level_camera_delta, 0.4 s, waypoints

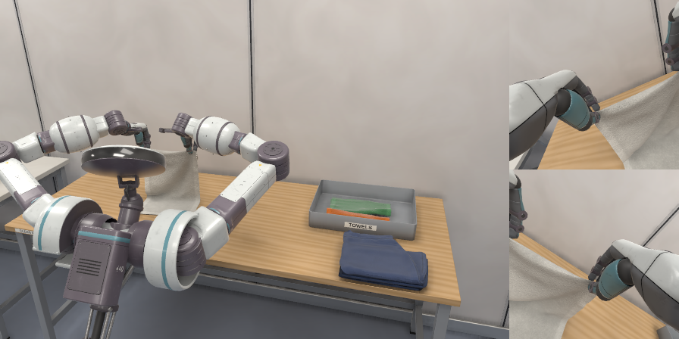R -308 719 1919, -2 95 31, 16 -31 94, 2, tips 22 48 152, 30 70 154, 6 70 154. L -529 718 1958, 12 95 29, -16 31 -94, 0, tips 23 -49 151, 30 -70 154, 6 -70 154. Base. Camera 1799, -1 40 92, 100 2 0

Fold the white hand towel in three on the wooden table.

R499477494503500499498t500508497i499492497m500497499 L499477494503500499499t500491497i500508497m500504498 B500500500
